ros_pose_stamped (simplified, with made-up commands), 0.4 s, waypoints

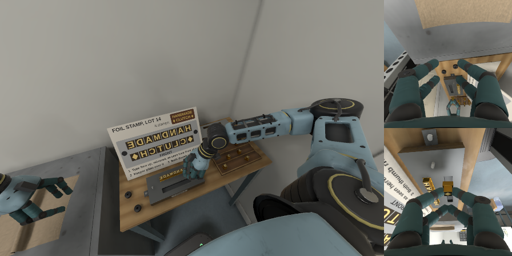R 345 -144 941, 7 46 -89, -99 16 1, 8, tips 19 -12 130, 19 12 131, -19 5 127, -19 -5 128. L 421 263 1018, -8 -28 -96, 96 -27 0, 33, tips 19 25 131, 19 -24 131, -19 -24 131, -19 24 131. Base. Head -28 45. Camera 125 -39 1453, 62 -34 -71, -48 -88 0
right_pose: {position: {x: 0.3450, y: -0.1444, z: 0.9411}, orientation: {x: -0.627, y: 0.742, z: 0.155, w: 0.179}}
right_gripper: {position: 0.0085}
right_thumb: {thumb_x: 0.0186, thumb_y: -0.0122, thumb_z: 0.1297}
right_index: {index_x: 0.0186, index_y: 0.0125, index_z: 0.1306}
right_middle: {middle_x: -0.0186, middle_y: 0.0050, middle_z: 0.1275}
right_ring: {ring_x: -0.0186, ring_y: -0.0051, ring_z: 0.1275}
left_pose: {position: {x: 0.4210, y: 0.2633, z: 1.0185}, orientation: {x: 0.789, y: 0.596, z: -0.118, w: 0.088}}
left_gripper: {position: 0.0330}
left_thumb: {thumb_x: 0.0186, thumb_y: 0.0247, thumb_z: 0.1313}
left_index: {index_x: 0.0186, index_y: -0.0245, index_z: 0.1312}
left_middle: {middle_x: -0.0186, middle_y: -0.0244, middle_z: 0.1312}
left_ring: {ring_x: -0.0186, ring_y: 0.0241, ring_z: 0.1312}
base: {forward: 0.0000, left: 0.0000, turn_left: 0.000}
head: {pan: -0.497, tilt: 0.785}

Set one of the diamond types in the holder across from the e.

right_pose: {position: {x: 0.3564, y: -0.0235, z: 0.9306}, orientation: {x: -0.652, y: 0.719, z: 0.163, w: 0.177}}
right_gripper: {position: 0.0000}
right_thumb: {thumb_x: 0.0186, thumb_y: 0.0076, thumb_z: 0.1198}
right_index: {index_x: 0.0186, index_y: -0.0180, index_z: 0.1119}
right_middle: {middle_x: -0.0186, middle_y: -0.0173, middle_z: 0.1129}
right_ring: {ring_x: -0.0186, ring_y: 0.0173, ring_z: 0.1129}
left_pose: {position: {x: 0.4207, y: 0.2643, z: 1.0184}, orientation: {x: 0.789, y: 0.596, z: -0.118, w: 0.089}}
left_gripper: {position: 0.0329}
left_thumb: {thumb_x: 0.0186, thumb_y: 0.0241, thumb_z: 0.1309}
left_index: {index_x: 0.0186, index_y: -0.0240, index_z: 0.1315}
left_middle: {middle_x: -0.0186, middle_y: -0.0240, middle_z: 0.1315}
left_ring: {ring_x: -0.0186, ring_y: 0.0241, ring_z: 0.1314}
base: {forward: 0.0000, left: 0.0001, turn_left: 0.000}
